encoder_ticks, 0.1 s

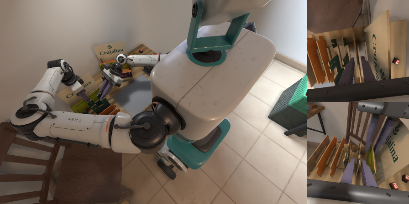R joints 46 -8 -47 56 -109 58 -58, 508 227 84, 2 82 -57, 100 -2 0, 22. L joints 91 41 -107 74 -84 75 -59, 554 292 94, 0 0 -100, 100 -2 0, 22. Torso joints 367. Base. Camera -41 295 772, 37 -32 -87, -72 -70 -4
2567,1953,1514,2681,807,2710,1394,22,3085,2511,829,2884,1089,2898,1372,22,367,0,0,2048

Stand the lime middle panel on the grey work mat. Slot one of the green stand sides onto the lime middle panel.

2569,1952,1515,2676,808,2710,1391,0,3085,2511,829,2884,1089,2898,1372,0,367,0,0,2048
